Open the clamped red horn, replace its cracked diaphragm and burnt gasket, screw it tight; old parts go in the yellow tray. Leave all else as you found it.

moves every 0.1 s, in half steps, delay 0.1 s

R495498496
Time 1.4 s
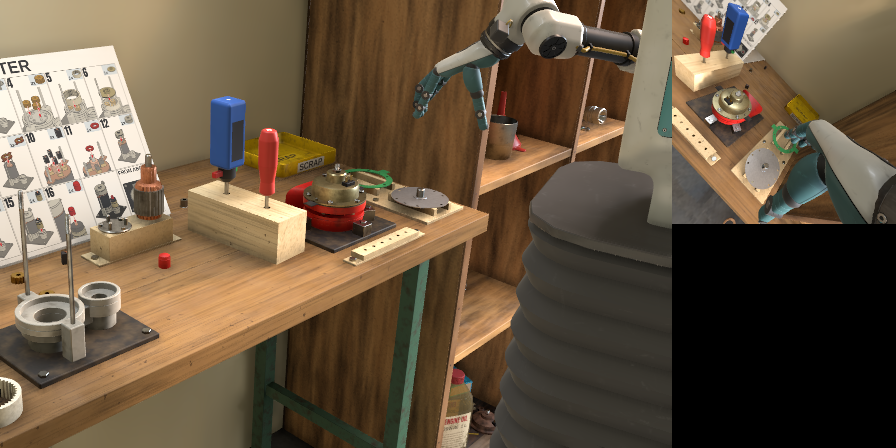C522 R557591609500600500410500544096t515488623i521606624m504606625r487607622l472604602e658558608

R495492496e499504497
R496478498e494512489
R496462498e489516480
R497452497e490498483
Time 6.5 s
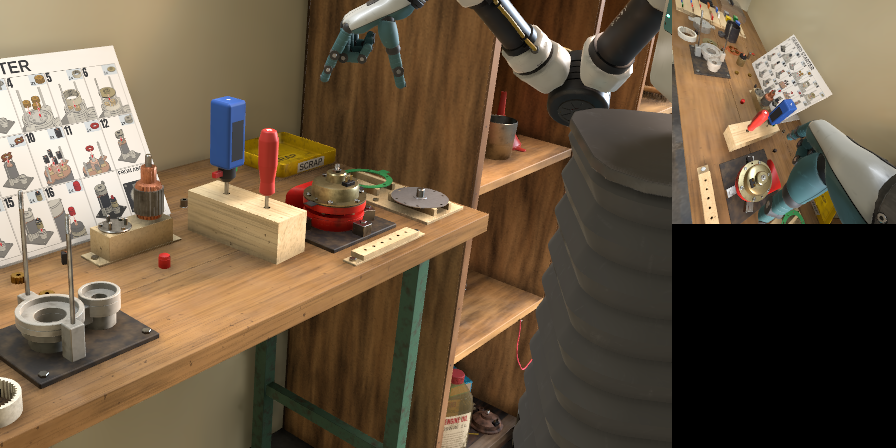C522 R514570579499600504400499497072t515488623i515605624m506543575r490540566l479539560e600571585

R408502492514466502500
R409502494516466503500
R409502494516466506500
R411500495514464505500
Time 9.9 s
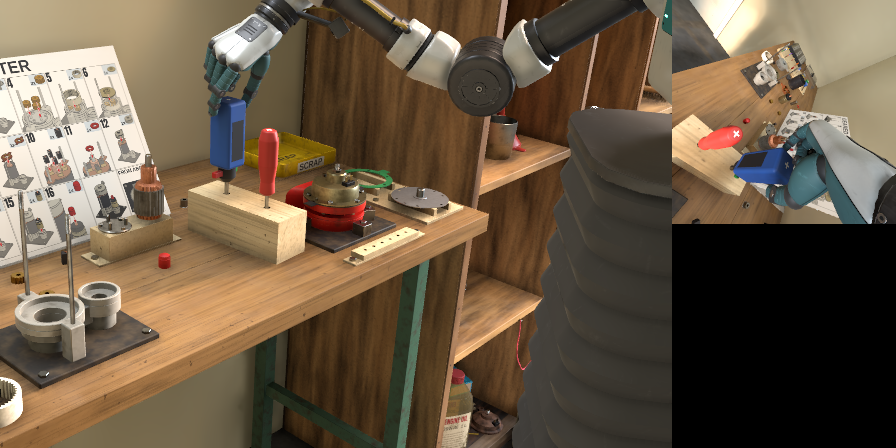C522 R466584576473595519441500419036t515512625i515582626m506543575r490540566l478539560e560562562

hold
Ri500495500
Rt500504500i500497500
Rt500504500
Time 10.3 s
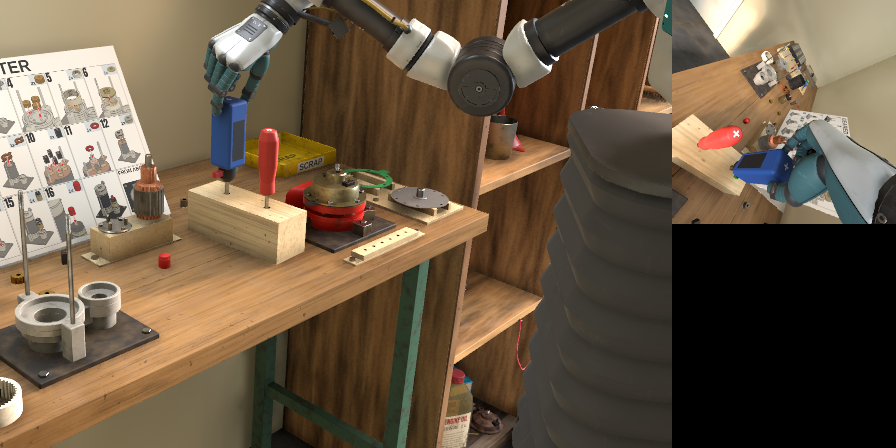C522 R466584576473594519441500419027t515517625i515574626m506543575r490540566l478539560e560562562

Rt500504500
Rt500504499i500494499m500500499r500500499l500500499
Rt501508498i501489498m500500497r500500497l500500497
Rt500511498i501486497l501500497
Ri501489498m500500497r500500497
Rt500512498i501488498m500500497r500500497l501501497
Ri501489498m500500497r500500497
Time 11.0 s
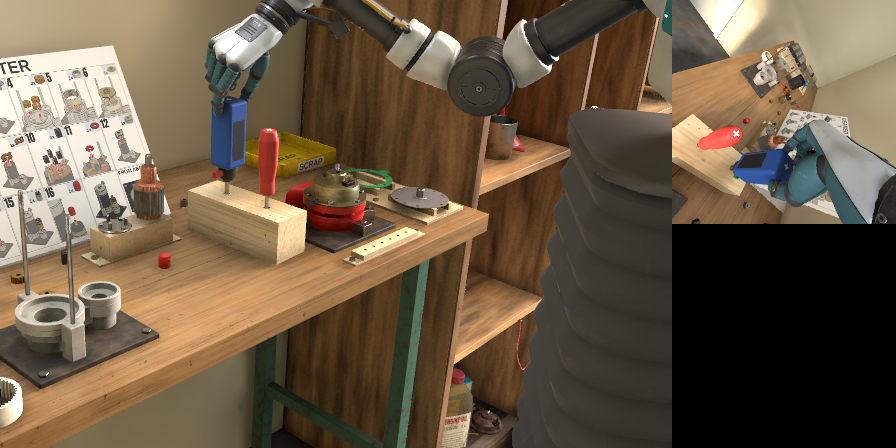C522 R466584576473595519441500419023t515519624i515571625m506543572r490540564l479539557e560562562

R503496497500504500500t501510498m500500497r500500497
R503496497499512499500t501509498i501491498m500500497r500500497l500500498
R500496497497522497500t501507499i501492499m500500497l500500498
R500496497497530495500t500507499i501493499m500500497r500501498l500500498
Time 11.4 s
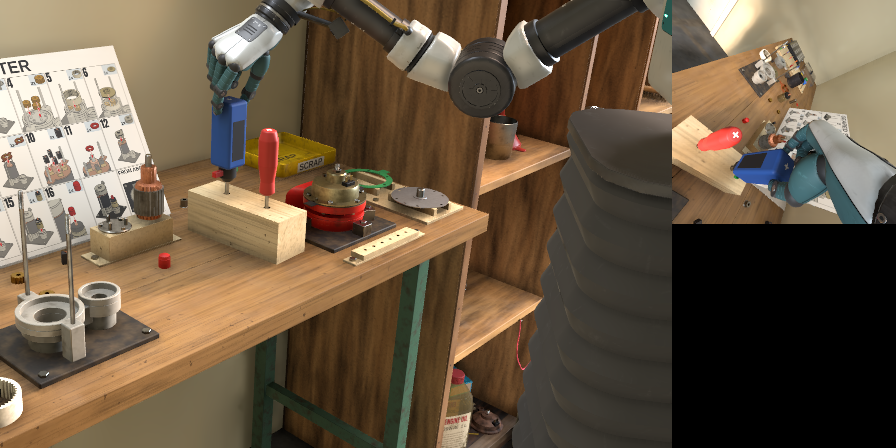C522 R466584576475595519438500421023t515519624i515571625m506544568r490540560l479540554e561563561

R501496496495534493500t500508499m500501498l500501498
R500496497494536495500m500501498
R500496497496538496500r499501499
R500496497496538496500t500507499
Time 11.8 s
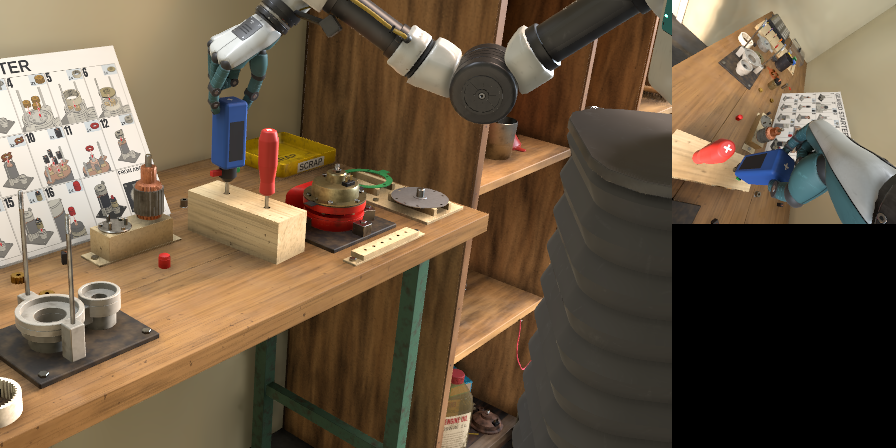C522 R466584576484596521421500439024t515519624i515572626m506544565r490541558l478541552e560564558

R500496497494536497500
R500496497494536497500m500500501r500501500l500500501
R501496499494536497500
R501496499494538497500t501507499
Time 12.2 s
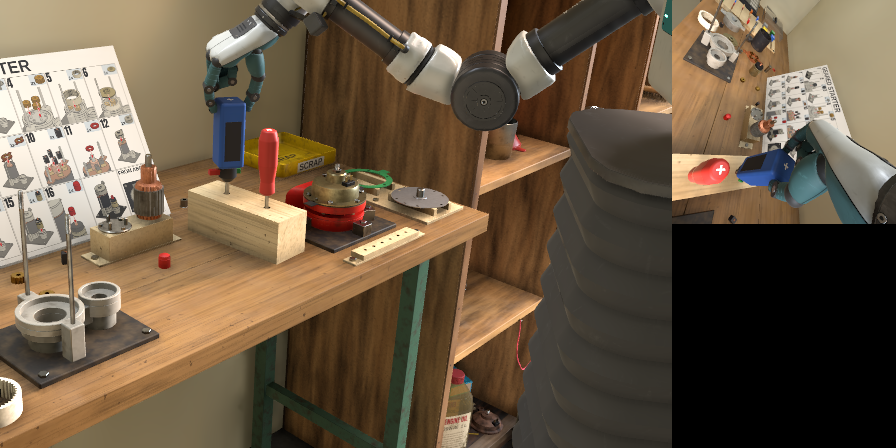C522 R465584576492598520407500464024t515519624i515572626m506545564r490542557l478541552e560565553

R501496499494538497500
R500496497493536499500
R500496497493536499500
R501496499493536499500
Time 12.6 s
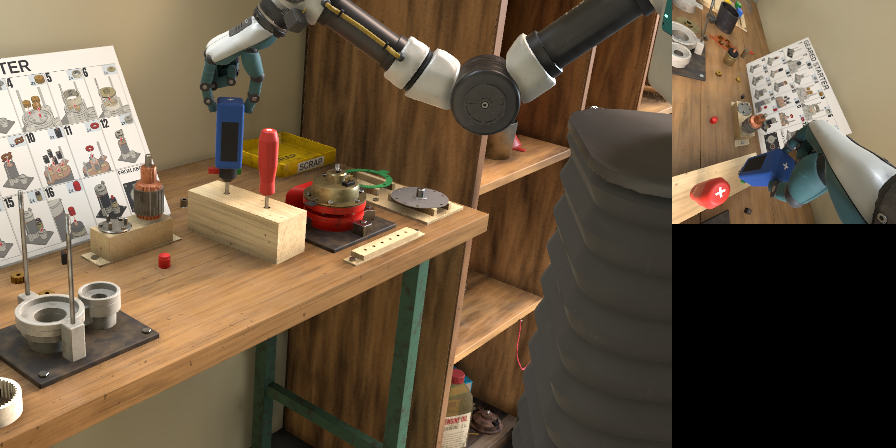C522 R465584576498599516400500491024t515519624i515572626m506545565r490542558l478541553e559566549

R501496499494536500500
R501496499494538500500
R501496499493538502500
R501496499493536502500
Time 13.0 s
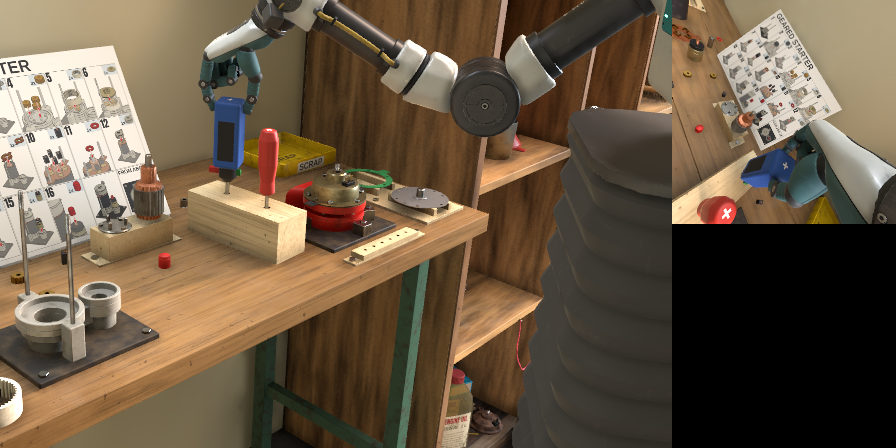C522 R465584576502599510402500519024t515519624i515572626m506545565r490542558l478541553e558565545

R503496500493536502500
R503496497495536503500
R503496497495536503500
R501496499495536503500
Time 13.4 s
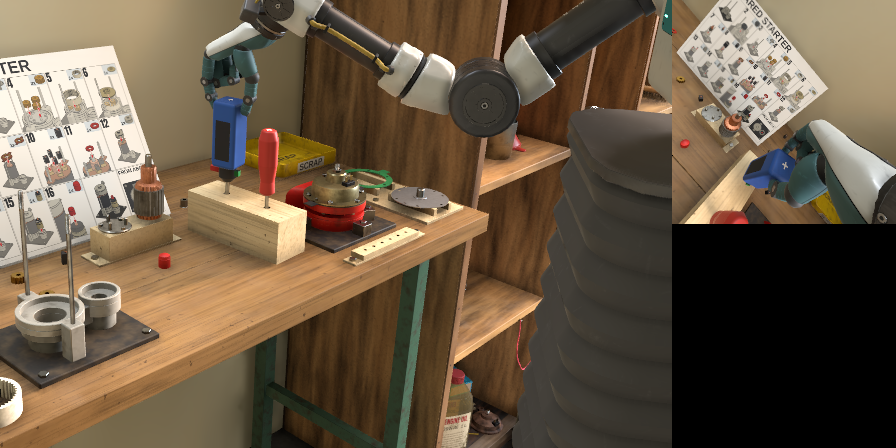C522 R465584576502600504411500546024t515519624i515572626m506545565r490542558l478541553e557565542

R501496499495530503500
R503496497496522502500
R503496497497514500500
hold
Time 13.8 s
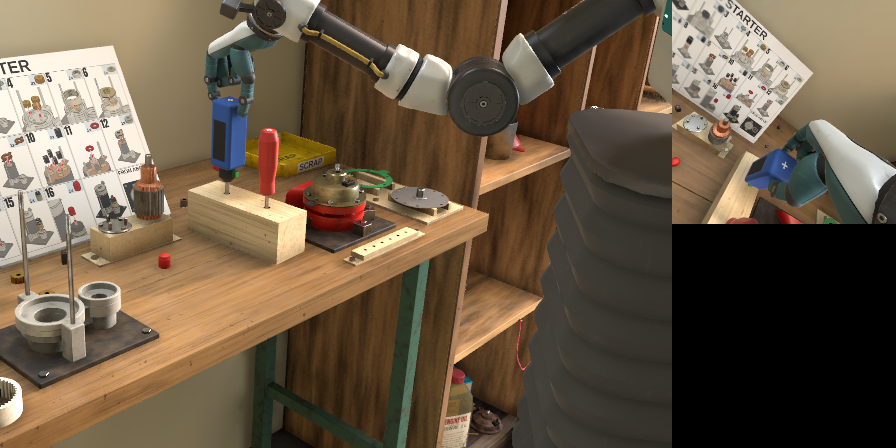C522 R465584576500600500424500565024t515519624i515572626m506545565r490542558l478541553e556564540

hold
Rt501505499i501495499
Rt500502500i500498500
Rt500499500i500501500
Rt500497500i500503500
Rt500495500i500505500
Rt500485500i500517500m500499504r500498503l501498502
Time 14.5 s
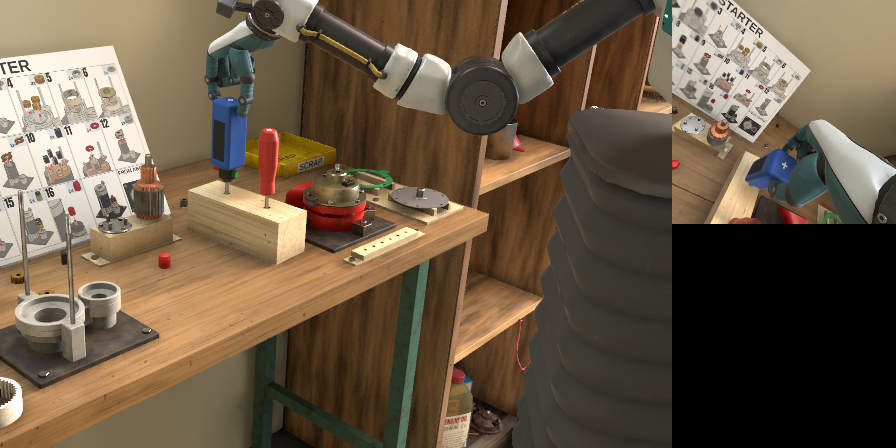C522 R465584576500600500425500566027t515517624i515573626m506545565r490542558l478541553e556564540

Rt500489500i500514500m500500506r500497504l501498503
Rm500499507r500499506l500499502
Rm500500505r500500505l500500502
Rm500500503l500500502
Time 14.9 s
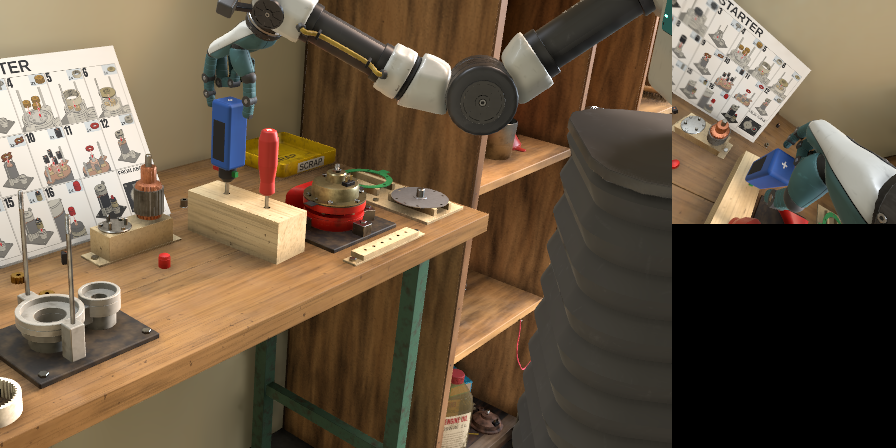C522 R465584576500600500425501566046t515505624i515588626m506544571r490540562l479539555e556564540

Rm500500502r500500502
Rl500500502
R503496500500500503500r500500501
R509500505495500506500l500500502
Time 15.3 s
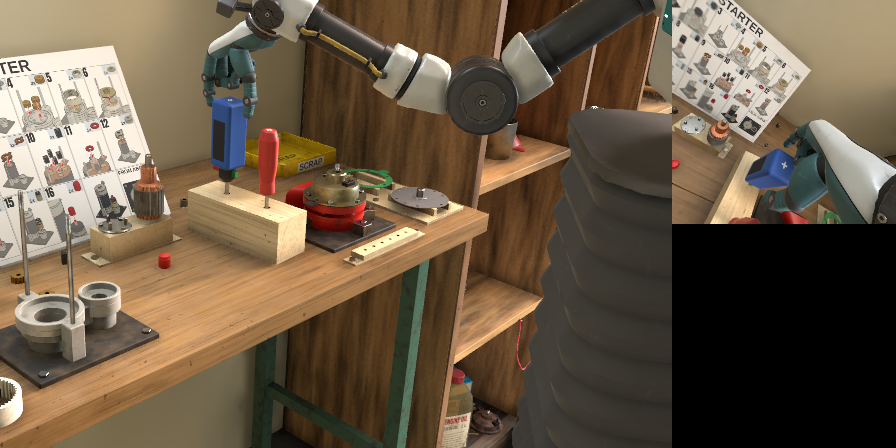C522 R465584576500600500425500566046t515505624i515589626m506544574r490540565l478539557e556564540

R515506513488500511500
R522512523480498517500l501500501
R528514528474498523500
R528516528470500524500
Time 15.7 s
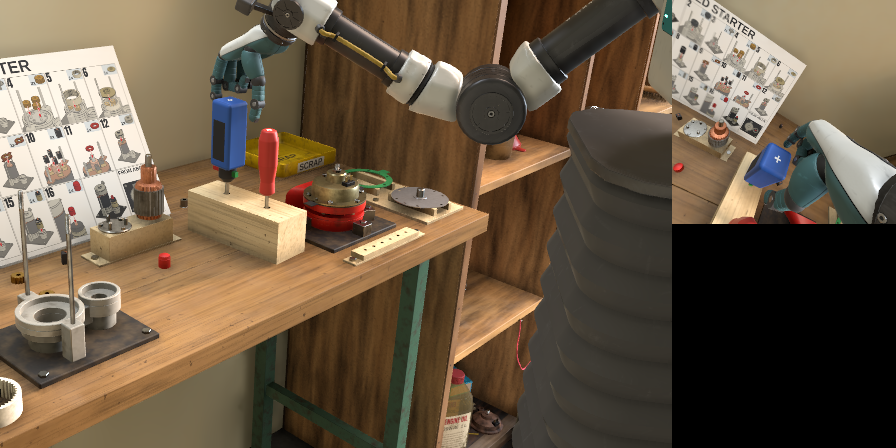C522 R468586580490599488425500566046t515505624i515589626m506543574r490540566l479539559e561568545

R523518526470500521500
R512522519467502516500
R503526511464504513500
R498528509464504510500
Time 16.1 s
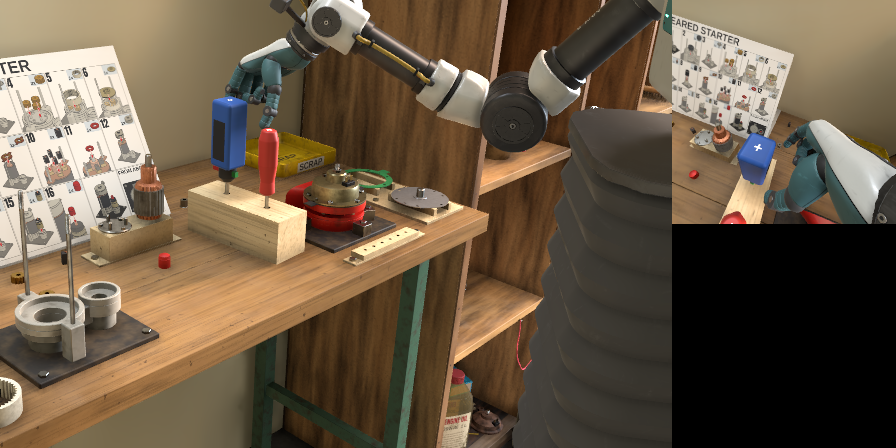C522 R471591584476591465425506566046t515505624i515589626m506543574r490540566l479540559e572574558

R498528509464504508500
R498526509464506508500
R497526506466506507500
R499520504475504507500
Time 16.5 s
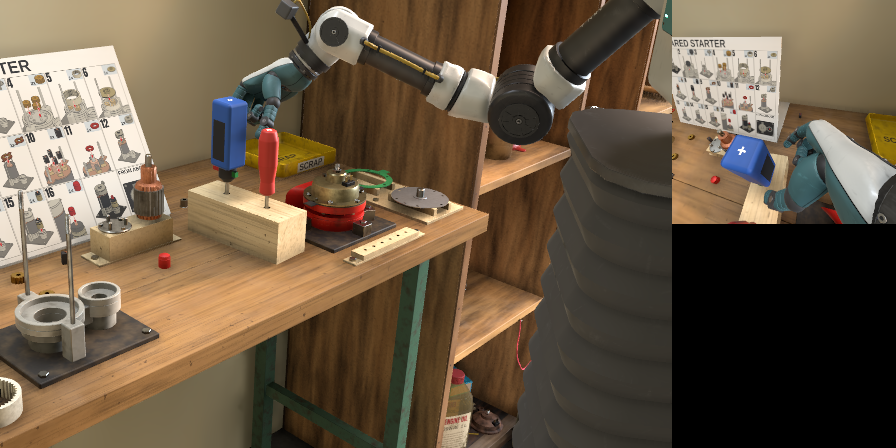C522 R470597586469576443427519565046t515505624i515589626m506543574r490540566l479540559e577573567

R500512503483502504500
R500504500
R501498499499502501500
hold
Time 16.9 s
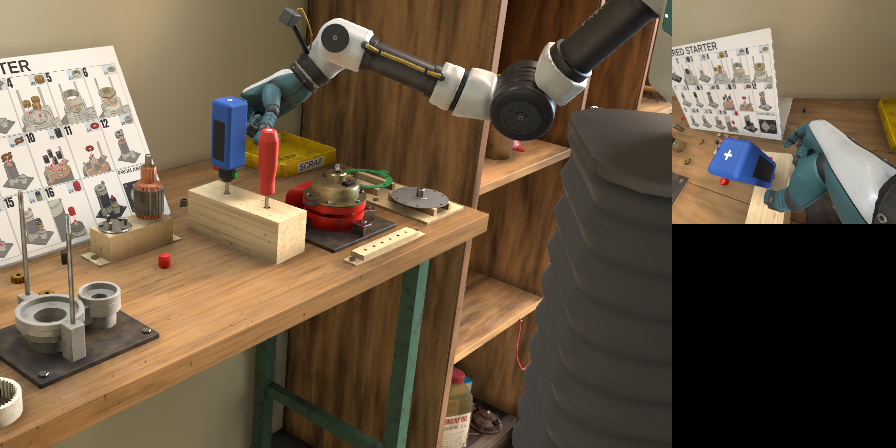C522 R469600586467569436427525564046t515505624i515589626m506543574r490540566l479540559e578572570

R503496497500500500500
hold
R500498497
R494508486500498500500
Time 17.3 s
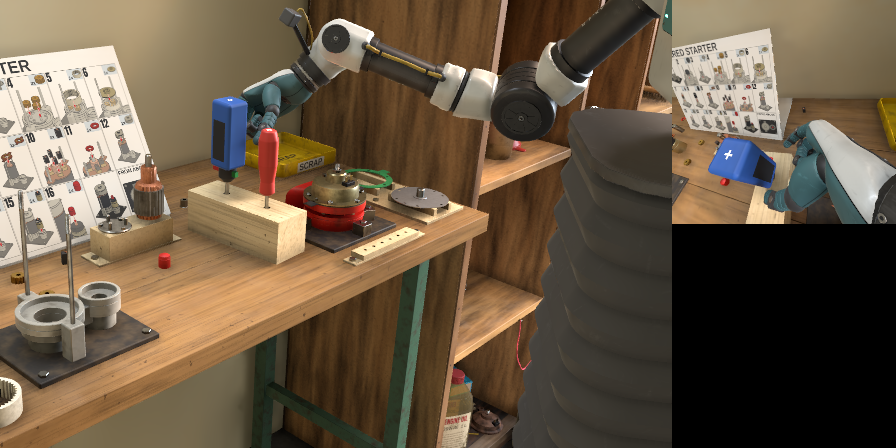C522 R470600586466569436427525564046t515505624i515589626m506543574r490540566l479540559e579572570

R489520474500496500500
R486524468501496501500
R487524470501496501500
R490518475
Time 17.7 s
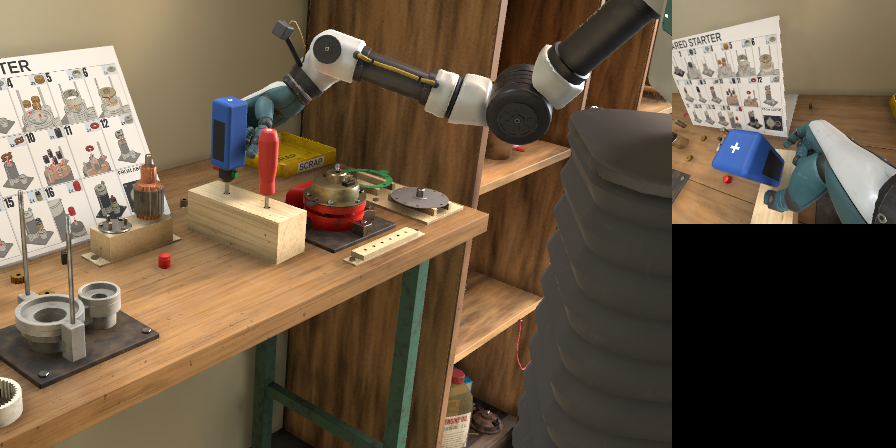C522 R467605581468569435426524562046t515505624i515589626m506543574r490540566l479540559e576573567

R492516479
R496508486
hold
hold
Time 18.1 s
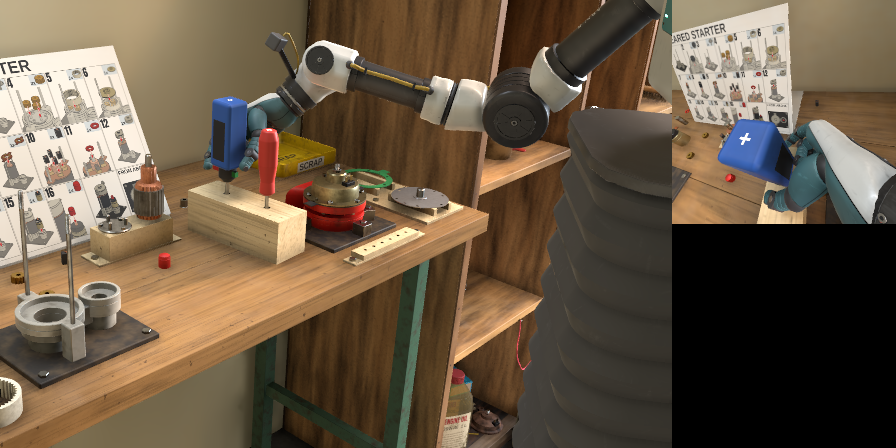C522 R465608578468569435425524562046t515505624i515589626m506543574r490540566l479540559e574573563

Rt500506500i500495500
Rt500512500i500489500
Rt500512500i500489500
Rt500511500i500489500
Rt500501500i500500499
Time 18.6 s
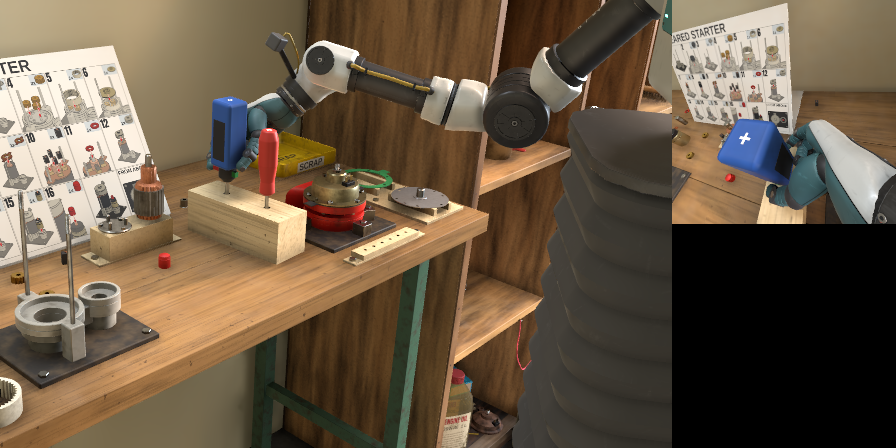C522 R465608578468569435425524562033t515514624i515581626m506543574r490540566l479540559e575573563

Rt500504499i500494499m500500499r500500499
Rt501510498i501487498m500500497r500500497l500500498
Rt502515498i502482498
Rm500500497r500500497l501500497
Rt501516497i501485497m500500497r500500497
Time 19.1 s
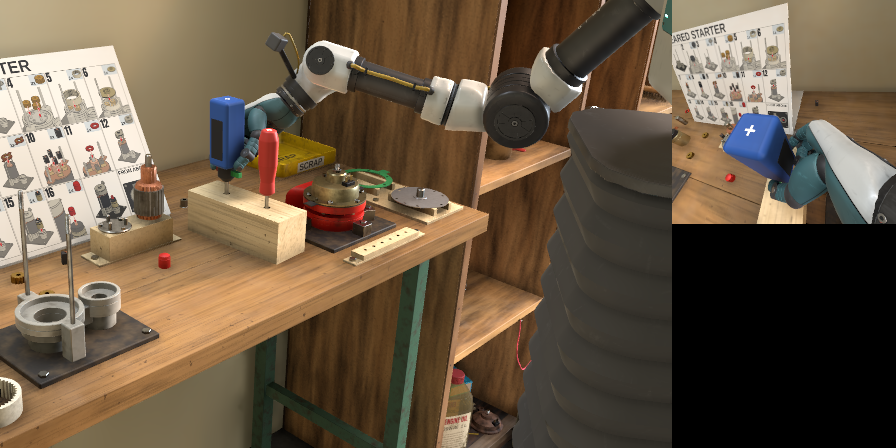C522 R465608578468569435425524562024t515519624i516573625m506544571r490540564l479540557e575573563

Rt501517497i501484497m500500497l501501498
Rm500500497r500500497l500500498
Rm500500497l500500498
Rt501513498i501488498
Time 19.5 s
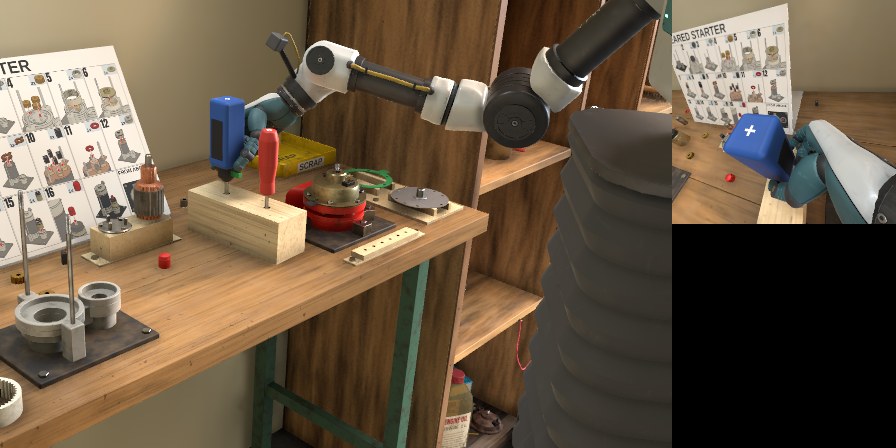C522 R465608578468569435425524562023t515519624i515572625m506544568r490540561l479540555e575573563

Rt500504499i500496499m500500501r500500501l500500501
Rt500499500i500501500
Rt500497500i500503500
Rt500495500i500505500
Rt500483500i500518500m500500503r500500502l500500502
Rm500500504r500501503
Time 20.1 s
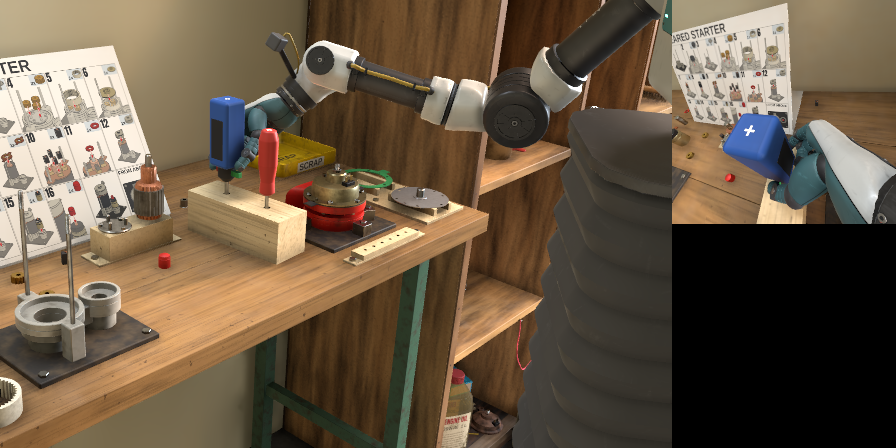C522 R465608578468569435425524562030t515515624i515577625m506544568r490540561l479540555e575573563

Rt500489500i500512500m500500505r500501503
Rr500500502l500500502
Rm500500502r500500502
hold
Rl500500501
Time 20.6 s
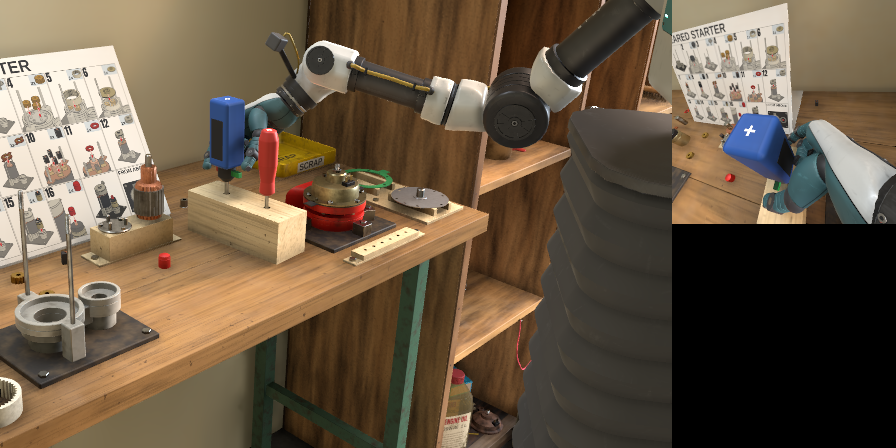C522 R465608578468569435425524562051t515501624i515592625m506543574r490540565l478540558e575573563

R503494500
R506486508
R511478518l501499501
R515468525
R517462529
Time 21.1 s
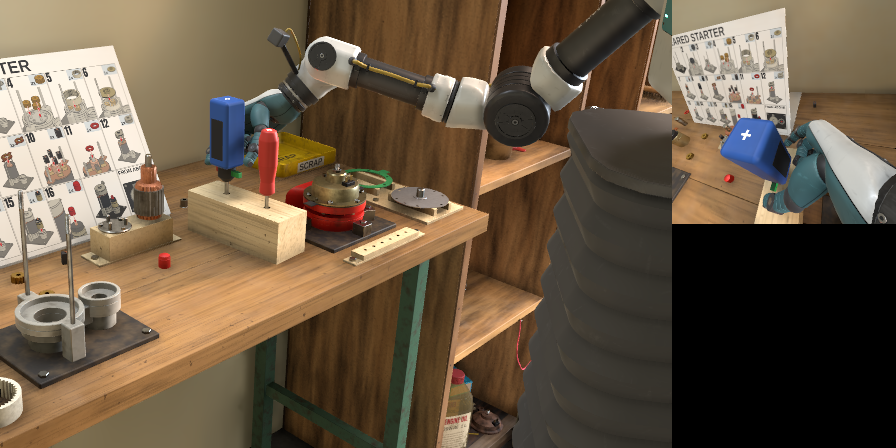C522 R466606580468569435425524562051t515501624i515592625m506543574r490541566l478540559e575573565

R515466525
R512476516
R507486507
hold
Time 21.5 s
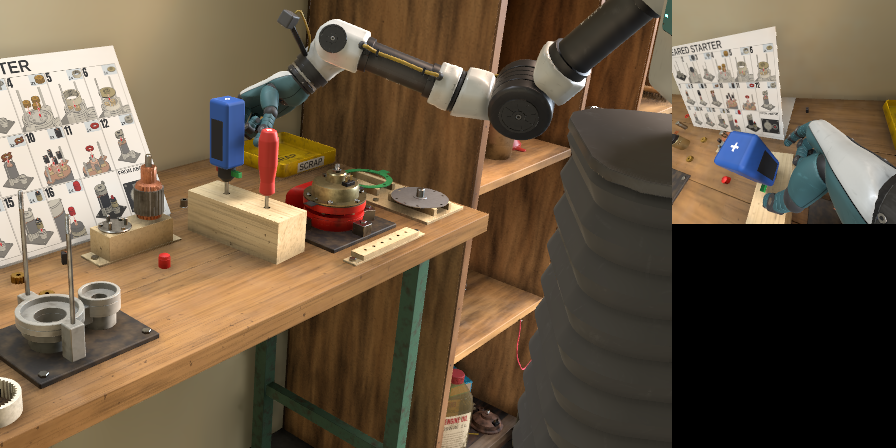C522 R469600586468569435425524562051t515501624i515592625m506543574r490540566l479539560e578571570

hold
hold
Ri500501500m500500501
Rt500497500i501504500m500501512r499500503l500500501
Rt500492500i504509500m499511532r499501525l501498514
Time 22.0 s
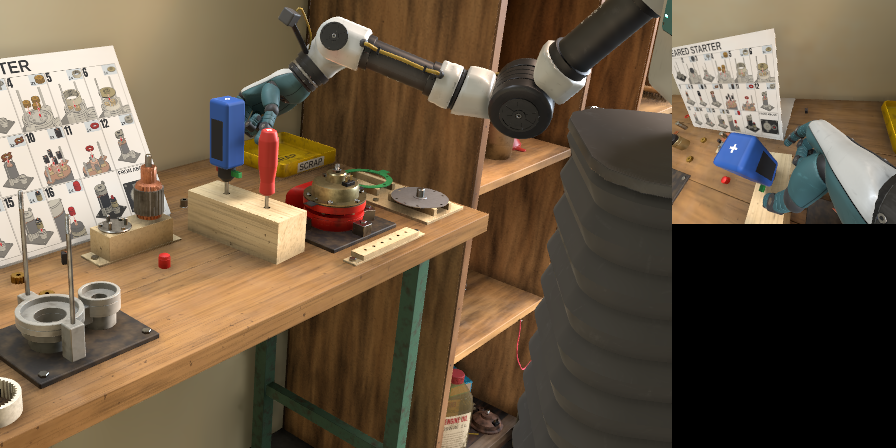C522 R469600586468569435425524562051t515501624i515592625m506543575r490540566l479539560e578571571

Rt500488499i505508500m498539547r497526551l499510538
Rt500490499i505509499m498559538r495552552l494540547
Rt500494499m499552519r498564530l491561530
Ri501504499m500525503l492555506
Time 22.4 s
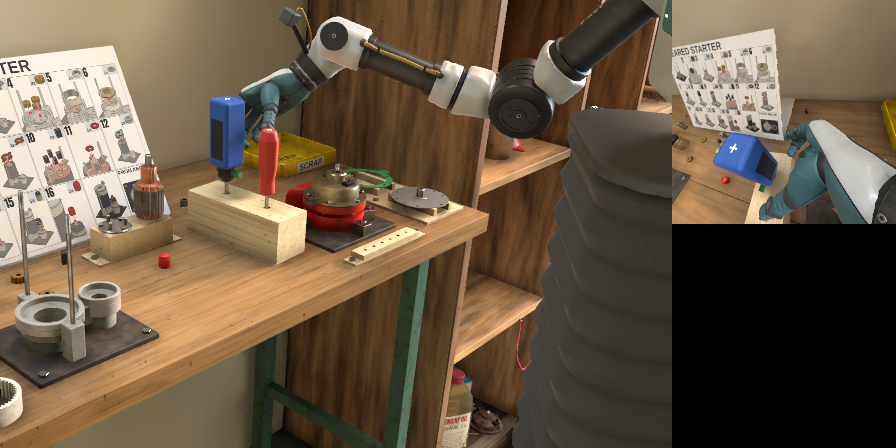C522 R469600586468569435425524562091t515489623i520604625m504588625r486574621l476559606e578571571

Rm500510500l498530494
Rm500504500r501507499l501512495
R503494497504500498500t500511501i500488501m500488500r500489500l502490504
R501492496510500495500m500489499r500488500l501492504
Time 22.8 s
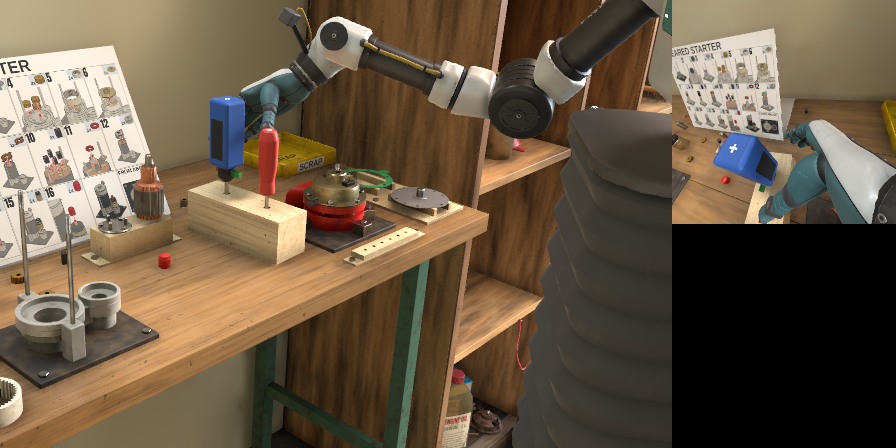C522 R469600586468569435425524562096t515488623i521606624m504605626r487606622l472603603e578571571

R503490494518498495500t500515501i500487501m500489500l500492504
R504488493525496493500t500512500i500489500m500488500r500489500l500490502
R507486490529496491500t500512500i500489500m500489500r500489500l500491502
R504484490532498491500i500496500m500497500r500493500l500496501
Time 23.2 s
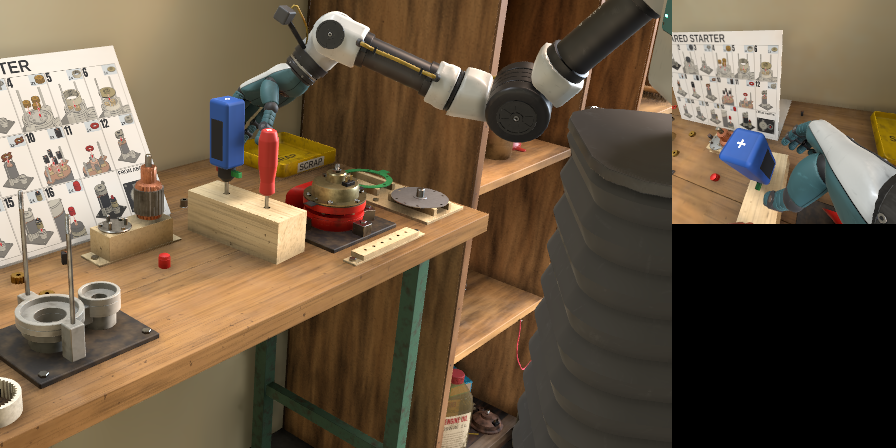C522 R470599586473579445425518564068t515505624i521588626m504588625r487589622l472588609e576572568

R504486490535496491500t500504500i500498500m500497500r500497500l500499500
R504486490533496490500t501507500i500496500m500497500r500499500
R507488490533496490500t501518498i500489499m500492499
R505488488533496490500t500504500i500498500m500499500
